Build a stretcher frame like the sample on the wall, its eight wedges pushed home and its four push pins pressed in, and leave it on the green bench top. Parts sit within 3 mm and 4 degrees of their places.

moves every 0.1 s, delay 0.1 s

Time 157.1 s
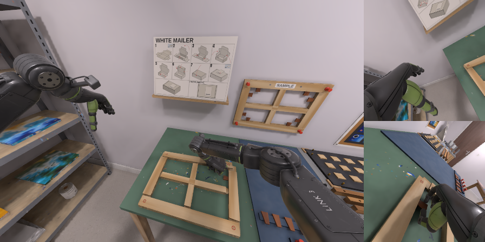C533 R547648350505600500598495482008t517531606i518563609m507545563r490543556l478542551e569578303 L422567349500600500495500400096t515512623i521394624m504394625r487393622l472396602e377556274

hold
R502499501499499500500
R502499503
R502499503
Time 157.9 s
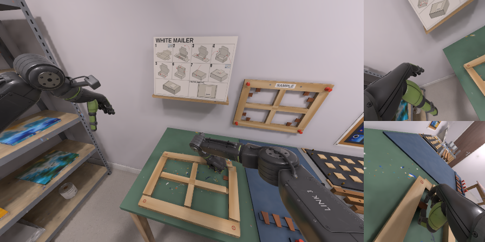C533 R547648352505600499598495483008t517530607i518563608m507545563r490543556l478542551e568578303 L422567349500600500495500400096t515512623i521394624m504394625r487393622l472396602e377556274

hold
hold
hold
hold
R502499501501499500500
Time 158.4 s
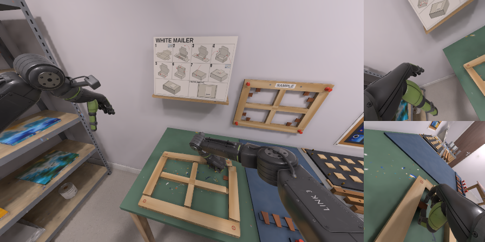C533 R547648352505600499598495483008t517530607i518563608m507545563r490543556l478542551e568578303 L422567349500600500495500400096t515512623i521394624m504394625r487393622l472396602e377556274

R503499503501498499500
hold
R501498500500499500500
hold
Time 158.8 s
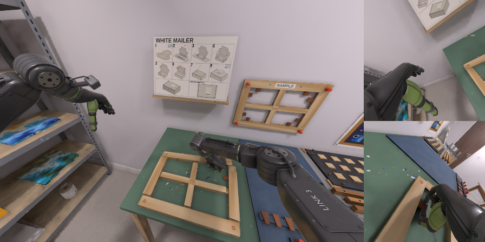C533 R548648354506600500599494485008t517530607i518563608m507545563r490543556l478542551e567577303 L422567349500600500495500400096t515512623i521394624m504394625r487393622l472396602e377556274

R501499499t501504498
hold
hold
hold
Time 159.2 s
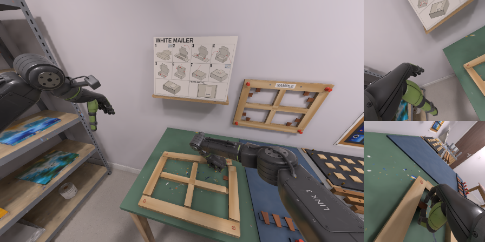C533 R548648354506600499599494486008t518530607i518563608m507545563r490543556l478542551e568577303 L422567349500600500495500400096t515512623i521394624m504394625r487393622l472396602e377556274

R502500501
R503501503500500501500
hold
hold
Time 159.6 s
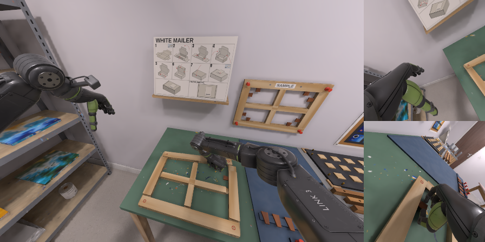C533 R549648355505600499599495486008t518530607i518563608m507545563r490543556l478542551e567578303 L422567349500600500495500400096t515512623i521394624m504394625r487393622l472396602e377556274

hold
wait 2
R502498501500496500500
R503497503500492500500e501494502
R502497502500494500500
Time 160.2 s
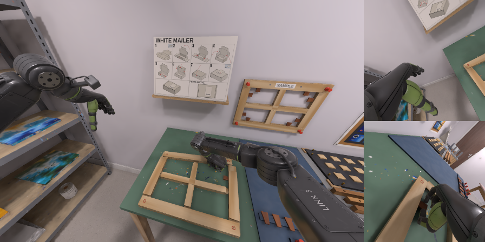C533 R549648355505600499599495488008t518530607i518563608m507545563r490543556l478542551e568577303 L422567349500600500495500400096t515512623i521394624m504394625r487393622l472396602e377556274

R501498500
hold
hold
hold
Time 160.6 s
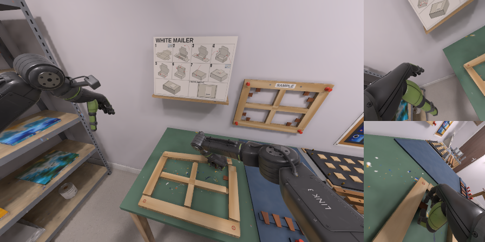C533 R549648356505600499600495493008t518530607i518562608m507545563r490543556l478542551e568576304 L422567349500600500495500400096t515512623i521394624m504394625r487393622l472396602e377556274

R500499496500501500500t500507497i500494497
R500499493i501493496
R500499491500501500500t501509496i501492496
R501499492500502500500
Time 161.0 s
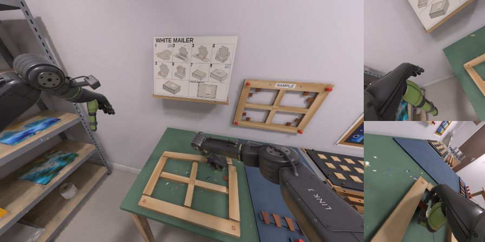C533 R549647355505600499600495492008t518530607i518562608m507545563r490543556l478542551e569576303 L422567349500600500495500400096t515512623i521394624m504394625r487393622l472396602e377556274

R501497493
R501496494500501500500
R500496497
hold
